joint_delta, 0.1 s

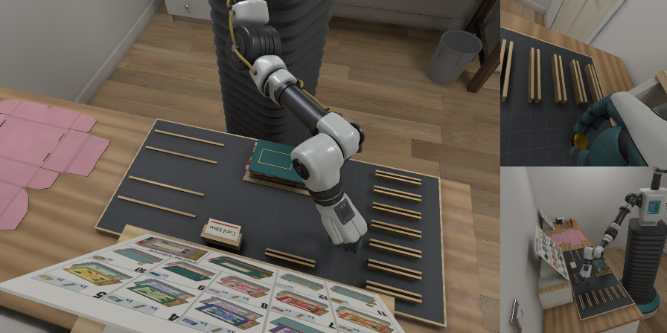R joints 33 28 57 26 -57 -7, 574 -488 56, -2 0 -100, 99 -16 -2, 17, tips 16 30 125, 24 61 126, 5 63 125, -10 43 56, -22 41 51. Torso joints 428. Base. Camera 600 -789 725, -37 38 -85, 75 66 -3

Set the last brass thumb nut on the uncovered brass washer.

R465529570590449403485t501515496i498492497m500492496r500499500l501500500 B500500500
